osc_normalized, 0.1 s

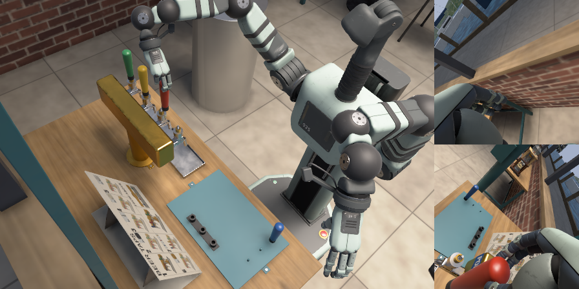R 473 -377 426, 0 0 -100, 19 98 0, 24, tips 12 21 104, 20 59 105, 5 57 105, -9 36 47. L 498 301 542, 1 0 -100, -66 -75 -1, 81, tips 13 10 103, 18 -89 104, 3 -89 105, -11 -90 102. Base. Camera 862 337 1237, -39 -43 -81, -80 60 7

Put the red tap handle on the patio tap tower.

[0.000, -0.059, -0.031, 0.003, -0.001, 0.018, 0.75, 0.000, 0.000, 0.000, 0.000, 0.000, 0.000, 0.000, 0.000, 0.000, 0.000, 0.000, 0.000, 0.000, 0.000, 0.000, 0.000, 0.000, 0.000, -1.00, 0.000, 0.000, 0.000, 0.000, 0.000, 0.000, 0.000, 0.000, 0.000, 0.000, 0.000, 0.000, 0.000, 0.000, 0.000]
